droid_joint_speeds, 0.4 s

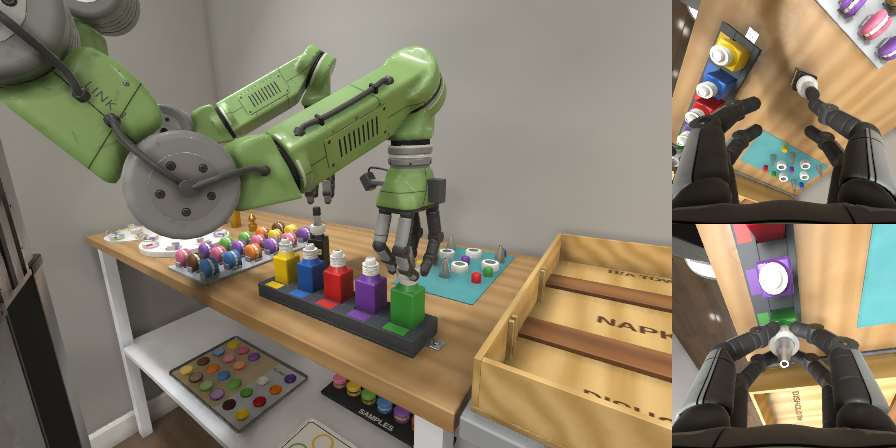R joints 1 -24 52 87 116 153 103, 416 -201 974, 0 1 -100, 98 21 0, 9, tips 19 -12 145, 18 14 145, -18 13 145, -18 -13 145. L joints -16 -26 77 66 108 162 -2, 435 100 1044, 0 0 -100, 58 81 0, 52, tips 19 34 146, 18 -34 146, -18 -34 146, -18 34 146. Torso joints 832. Base. Camera 83 -563 1170, 49 84 -25, 86 -51 -4

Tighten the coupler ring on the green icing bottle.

[-0.01, 0.11, -0.21, 0.15, -0.10, 0.10, 1.98, 1.00, 0.000, 0.000, 0.000, 0.000, 0.000, 0.000, 0.000, 0.000, 0.000, 0.000, 0.000, 0.000, 0.00, 0.01, -0.01, 0.00, 0.00, 0.00, 0.00, 0.58, 0.000, 0.000, 0.000, 0.000, 0.000, 0.000, 0.000, 0.000, 0.000, 0.000, 0.000, 0.000, 0.001, 0.000, 0.000, 0.000]
